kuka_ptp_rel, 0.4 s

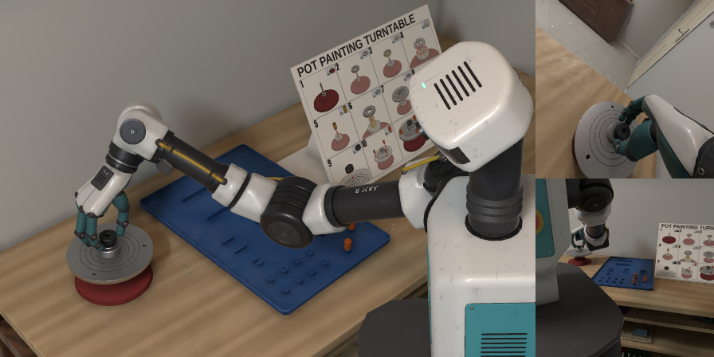R joints 57 21 67 45 -95 -47, 643 -323 849, 0 -1 -100, 68 74 0, 34, tips 15 22 124, 24 71 125, 7 71 126, -10 40 63, -22 40 56. Torso joints 245. Base. Camera 228 850 1930, 8 -78 -62, -99 -10 0

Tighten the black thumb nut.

PTP_REL {A1 9.92, A2 -1.19, A3 -17.67, A4 0.46, A5 -5.06, A6 -21.15}
GRIP(33.1)
SET_ring({ring_x 0.1, ring_y -0.3, ring_z 2.0})
SET_little({little_x -0.2, little_y 0.0, little_z 2.1})
